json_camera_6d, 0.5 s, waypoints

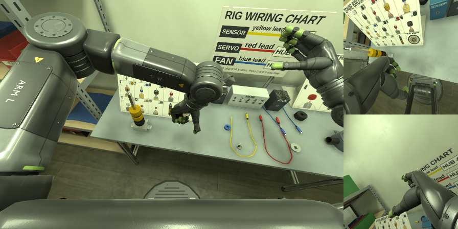R 297 -176 349, -89 -37 27, 42 -89 16, 96, tips 15 -12 123, 21 106 124, 4 106 125, -13 107 122, -28 104 102. L 63 45 484, 13 84 52, 52 39 -76, 36, tips 15 -12 120, 15 -81 119, 6 -43 74, -10 -40 66, -21 -39 59. Base. Head 0 54. Camera 620, 0 -58 -81
{"right": {"position": [0.297, -0.176, 0.349], "rotation": [-0.182, -0.252, -0.950, 0.421, -0.893, 0.156], "gripper": 0.096, "thumb": [0.015, -0.012, 0.123], "index": [0.021, 0.106, 0.124], "middle": [0.004, 0.106, 0.125], "ring": [-0.013, 0.107, 0.122], "little": [-0.028, 0.104, 0.102]}, "left": {"position": [0.063, 0.045, 0.484], "rotation": [0.846, -0.367, 0.386, 0.517, 0.393, -0.761], "gripper": 0.036, "thumb": [0.015, -0.012, 0.120], "index": [0.015, -0.081, 0.119], "middle": [0.006, -0.043, 0.074], "ring": [-0.010, -0.040, 0.066], "little": [-0.021, -0.039, 0.059]}, "base": [0.000, 0.000, 0.000], "head": [0.001, 0.949]}

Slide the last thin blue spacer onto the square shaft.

{"right": {"position": [0.297, -0.176, 0.349], "rotation": [-0.184, -0.251, -0.950, 0.421, -0.894, 0.155], "gripper": 0.096, "thumb": [0.015, -0.012, 0.123], "index": [0.021, 0.106, 0.124], "middle": [0.004, 0.106, 0.125], "ring": [-0.013, 0.107, 0.122], "little": [-0.028, 0.104, 0.102]}, "left": {"position": [0.094, 0.042, 0.491], "rotation": [0.961, -0.255, 0.104, 0.186, 0.323, -0.928], "gripper": 0.035, "thumb": [0.015, -0.013, 0.110], "index": [0.015, -0.080, 0.110], "middle": [0.006, -0.043, 0.074], "ring": [-0.010, -0.040, 0.067], "little": [-0.021, -0.039, 0.060]}, "base": [0.000, 0.000, 0.000], "head": [-0.002, 0.947]}
